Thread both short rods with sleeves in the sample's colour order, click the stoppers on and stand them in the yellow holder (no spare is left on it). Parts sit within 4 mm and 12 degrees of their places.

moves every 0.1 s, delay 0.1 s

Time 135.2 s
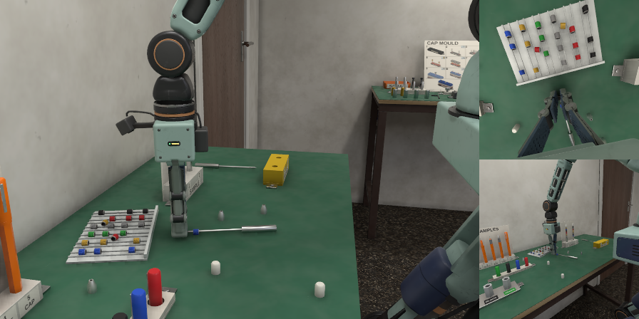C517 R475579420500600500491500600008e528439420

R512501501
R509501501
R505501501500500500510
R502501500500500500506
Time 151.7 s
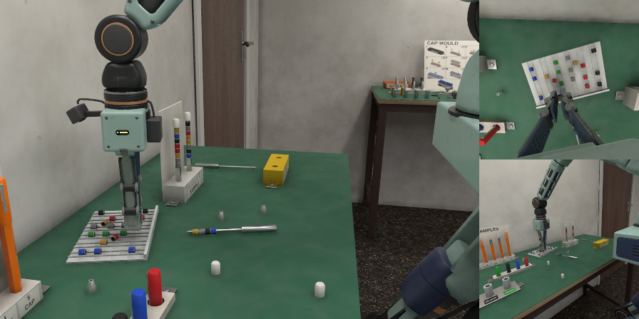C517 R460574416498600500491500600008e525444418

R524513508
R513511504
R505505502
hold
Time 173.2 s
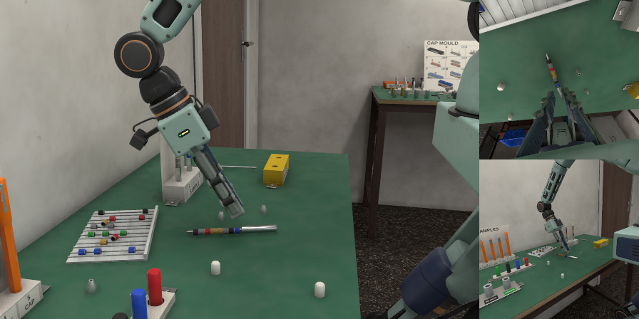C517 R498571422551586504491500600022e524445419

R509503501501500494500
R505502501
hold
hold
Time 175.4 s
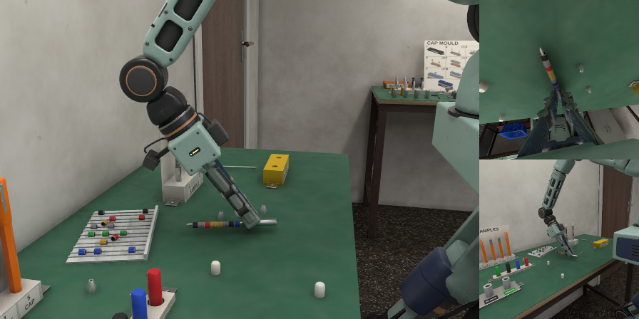C517 R504574423555583505491500600010e521450419

R511457539498506517500
R515463552499508523500
R516473556500508526500
R517481558501508528500
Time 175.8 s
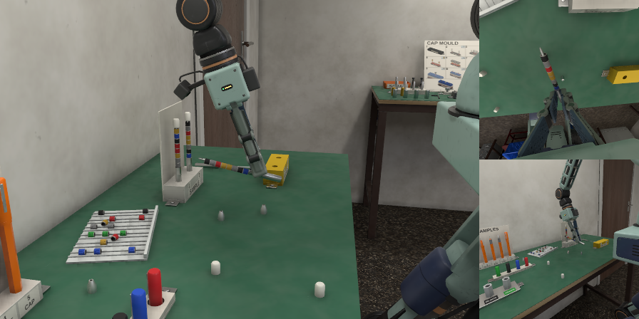C517 R509557442529596500500500600010e541427427

R516487559501509528500
R513492550502507524500
R510495539503506519500
R509496533503505517500
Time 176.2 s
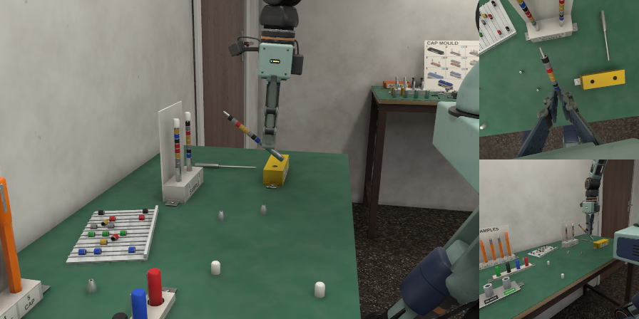C517 R515552465490600501512501599010e566413435

R508496531503504515500
R507497527503504512500
R505499521502503510500
R506500519502503509500
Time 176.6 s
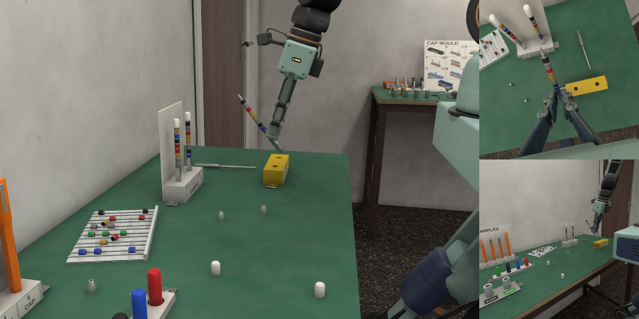C517 R519551477470595506519500598010e578411442

R506499519502503509500
R506499518502502509500
R506499519502502510500
R506500522502503511500
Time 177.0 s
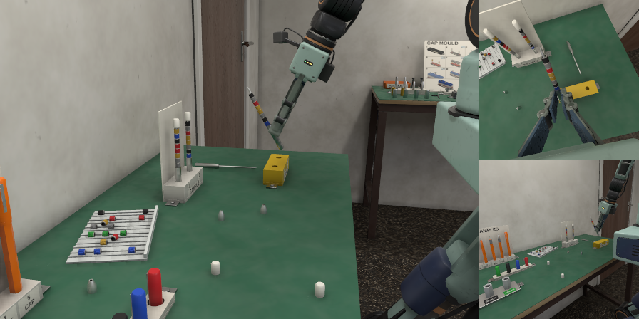C517 R521551484460591510522499598010e589413452

R507501524502504511500
R507502525503503512500
R507502525503503512500
R508504526503504512500
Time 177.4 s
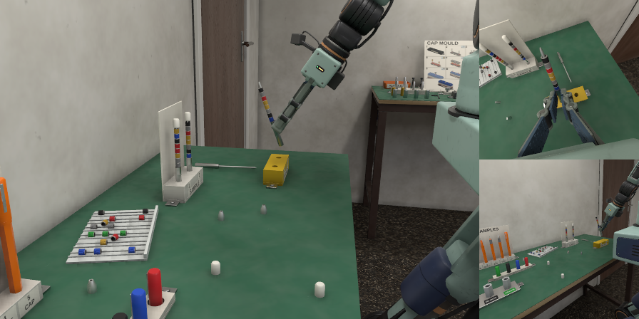C517 R524551495444581516527500596010e612423468

R508510524503503510500
R506511518502502507500
R503507509
R501503503
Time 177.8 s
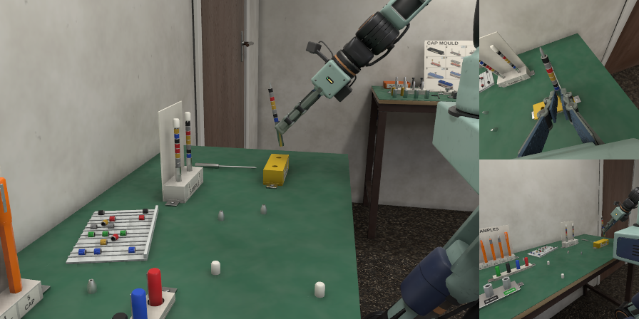C517 R527555504435573521531500595010e633440478

hold
hold
hold
hold
hold
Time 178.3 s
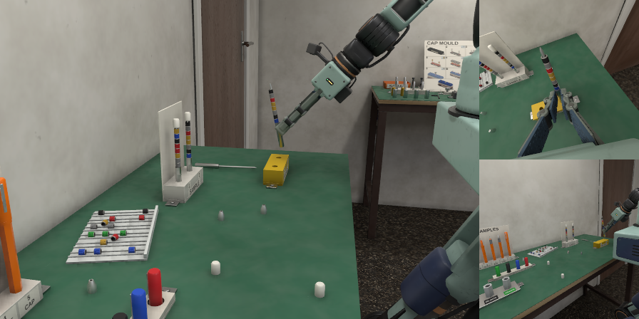C517 R527555505435573521531500595010e633441479

R499511501
R497521501
R497519501
R499509500
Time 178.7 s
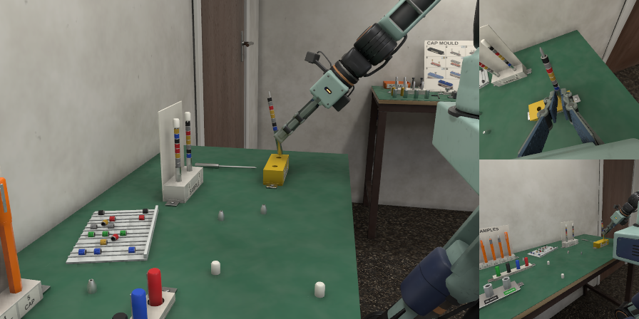C517 R526561505435573521531500595010e633446483

R499503500
R498502501501500501500
R501502500502500505500
R505502498503500511500
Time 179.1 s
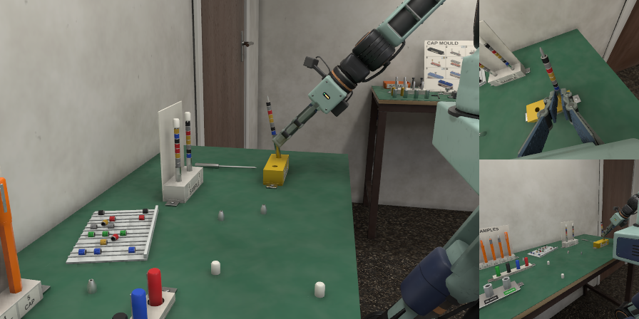C517 R525563505434572521531500595010e633450485

R507502498504500514500e556564495
R506504498504500513500e553566489
R504504498503500507500e529541491
R502505499501500502500e509516497
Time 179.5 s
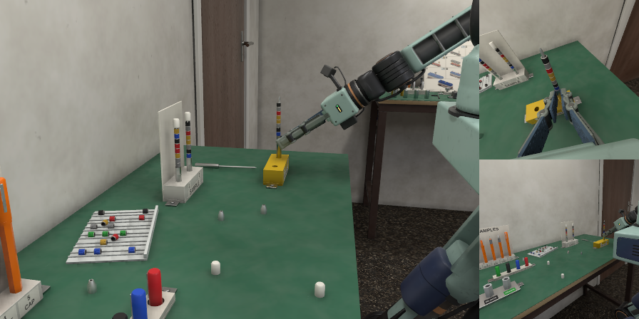C517 R528564504423559525531500595010e654473483

Re501503500
hold
hold
hold
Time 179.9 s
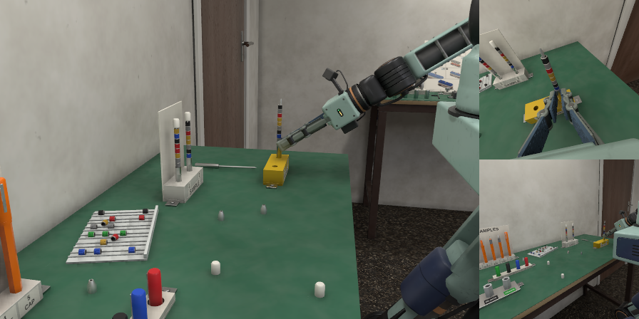C517 R528565504422557525531500595010e657478482

R501506500
R501511500
R501512500
R501509499
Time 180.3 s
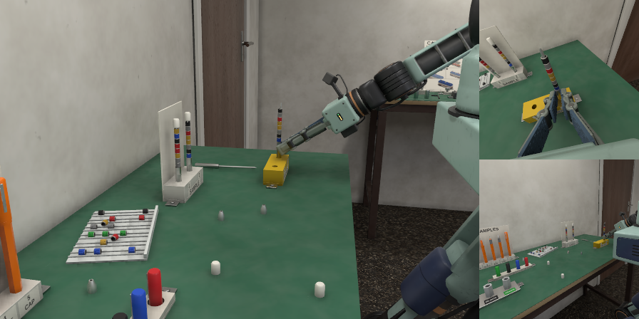C517 R528568504422557525531500595010e657481482

R501506499
R501503500500500500515
R501502500
hold
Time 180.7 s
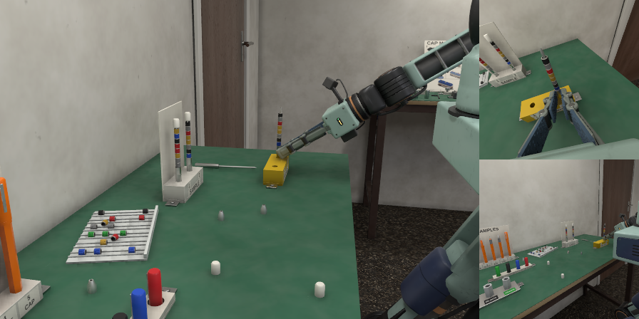C517 R528570504422557526531499595015e658484483

hold
hold
hold
R513493495
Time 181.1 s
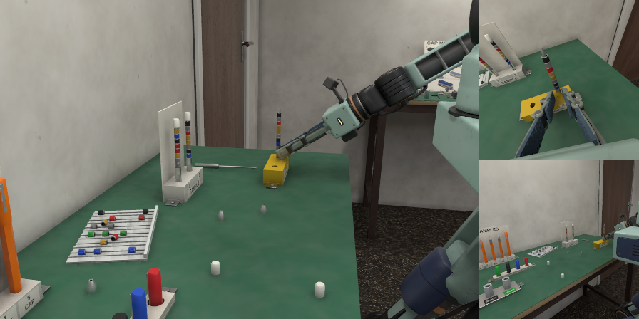C517 R528570504422557526531499595024e658484482

R526483495499501499508
R531475511498505496500
R527476531497510493500
R515480538496517491500
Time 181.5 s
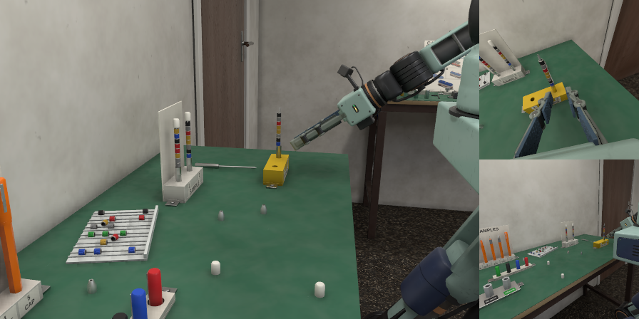C517 R537564505424559527534500594033e662473476

R503483534495524490500
R494486525494528490500e439447512
R491488519493529491500e434453509
R490490515493529493500e432460505
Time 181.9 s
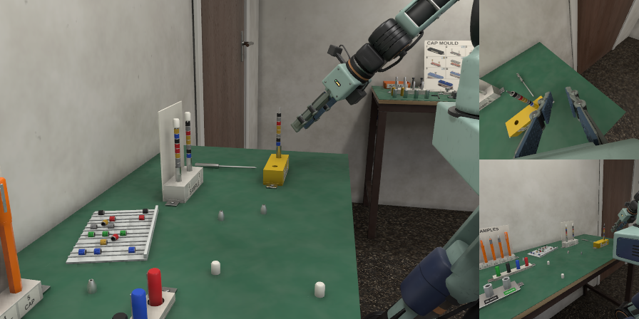C517 R540556520448573545566501575034e643447478

R488490514493529493500e433468501
R486491513492529494500e439478501
R484493510491529496500e446489503
R483496507491529497500e455500507
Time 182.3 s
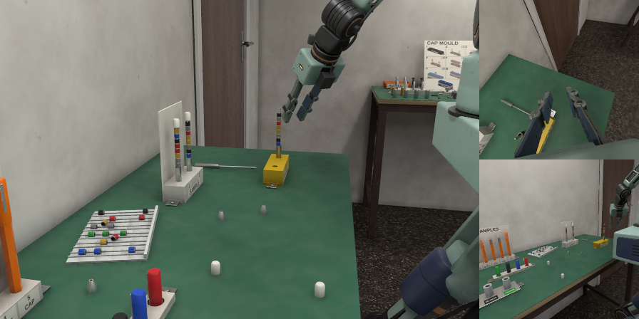C517 R534552526477582552592500540034e616433479

R481498503491529498500e461510511
R480500500491530499500e463515514
R480501498491529500500e466518514
R479502497491529501500
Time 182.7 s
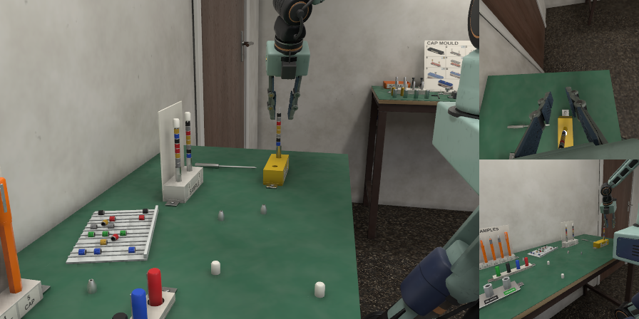C517 R526551527501589545600500497034e598436483

R478503496492529502500
R477503495493529503500
R477504494493528504500
R477505494493529504500
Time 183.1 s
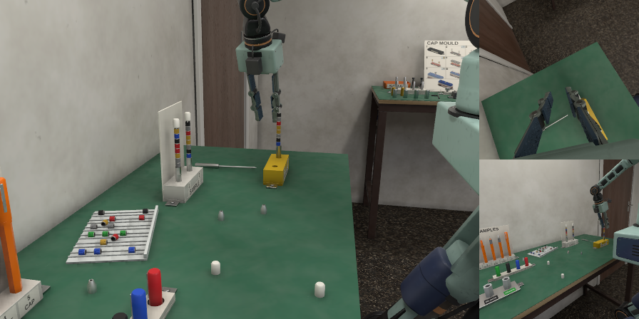C517 R516552525515594529589500454034e584445488

R477505493494529505500
R476505492495528506500
R476506492495529507500
R476507492496529507500e488516504
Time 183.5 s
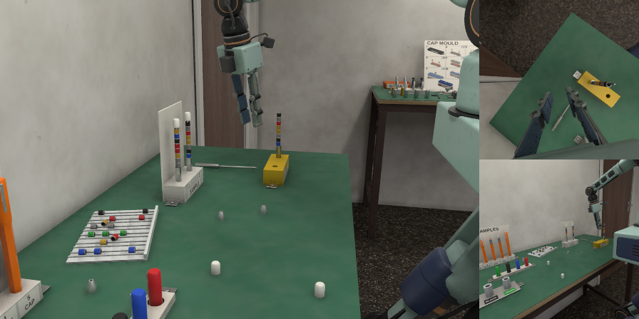C517 R506554522517598512561499420034e573453490

R475508491497528508500
R473509490498529508500
R473511489499529508500
R473513490499526508500
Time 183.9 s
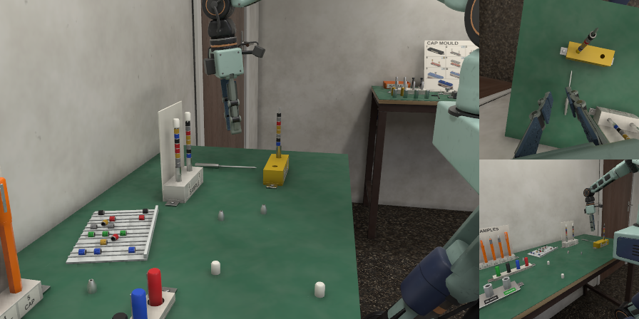C517 R494558518510600502521500402034e568459491

R474515490500523507500
R478515492500517505500
R482514493500510504500
R490510496501505502500
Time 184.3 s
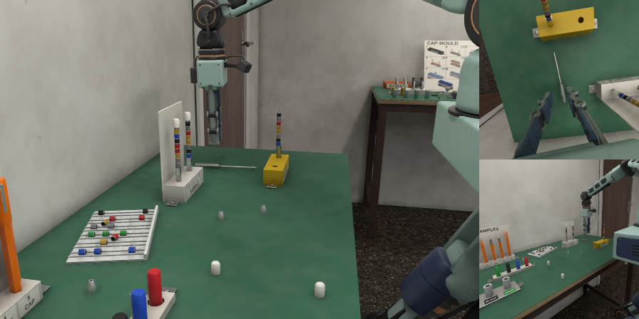C517 R485563514502600500492500400034e563463490

R496504498
R499501499
hold
hold
hold
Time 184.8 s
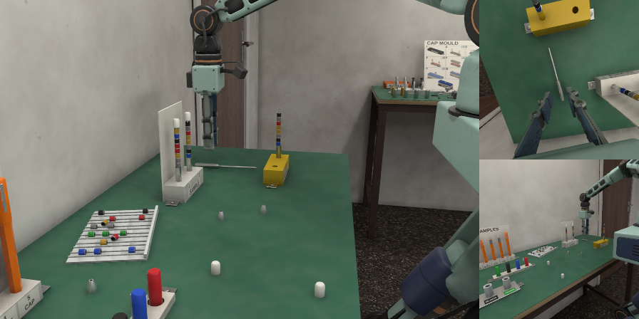C517 R482566513500600500487500401034e561464490

hold
R501514500500500500492
R502529499500501500500
R502533499
R502526499
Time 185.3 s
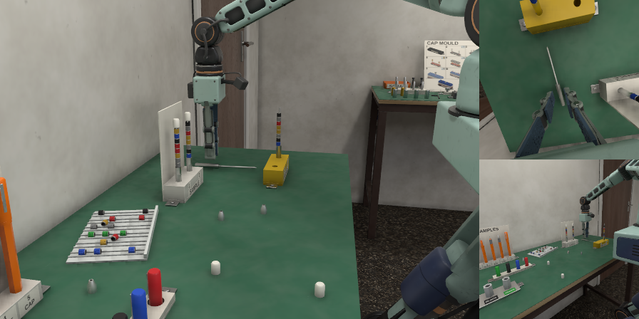C517 R483574513501600500487500401026e560467491

R501516499
R500507500500500501474
hold
hold
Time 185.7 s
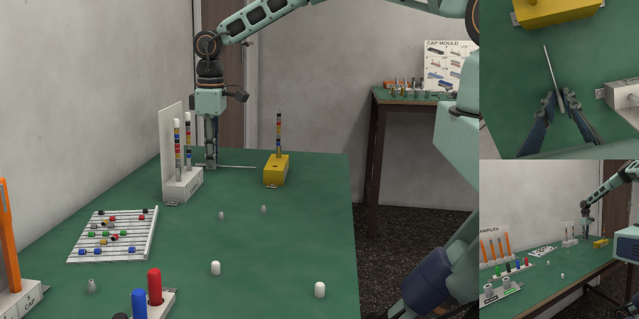C517 R483579512500600500487500401015e559471492

hold
hold
hold
R501499501
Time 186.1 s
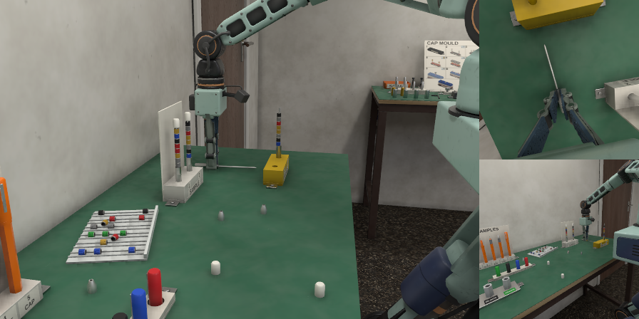C517 R483580512500600500487500401010e559471492

R501485499500498499500
R500469496500495500500
R502463489500486500500
R504469481499477499500
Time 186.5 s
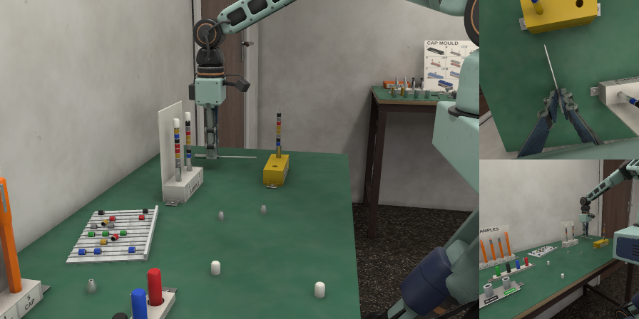C517 R483571511499600501493501400010e561467491

R506477476499471499500
R508483474500469500500
R510488474500469500500
R511491473499468499500
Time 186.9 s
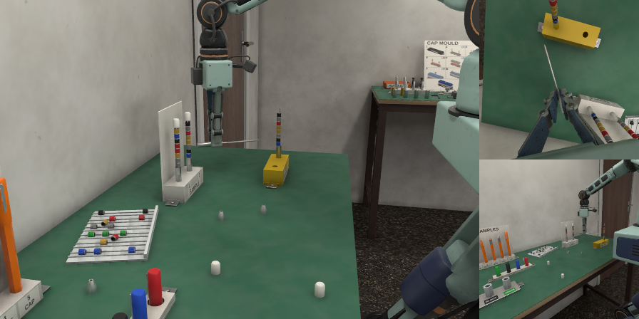C517 R486562501499600501535501406010e566458490

R510493472499468499500
R510495473499468499500
R509496473499469499500
R509496472500469500500e508499502
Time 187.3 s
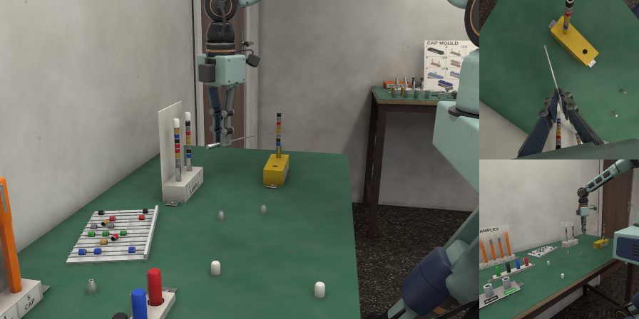C517 R491559489500600500575500434010e571454490

R509497472500469500500
R509498472499469499500
R508498473499469499500
R508498472499469499500
